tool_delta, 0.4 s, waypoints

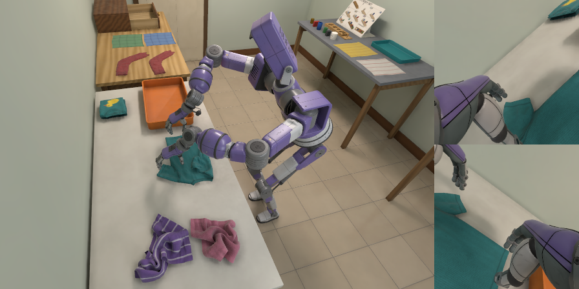R -167 960 1040, 0 100 0, -96 0 -28, 50, tips 15 14 124, 21 80 125, 5 79 125, -12 80 122. L -172 961 812, 0 100 0, 99 0 11, 89, tips 15 5 124, 21 -99 126, 4 -98 125, -12 -99 122. Base. Camera 1034, 4 71 70, 100 -5 0

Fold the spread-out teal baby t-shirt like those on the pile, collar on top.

R500502502501500500499t500500500m500500500r500500500 L500498502499500500500t501500500i500501500m500501500r500501500 B528500500
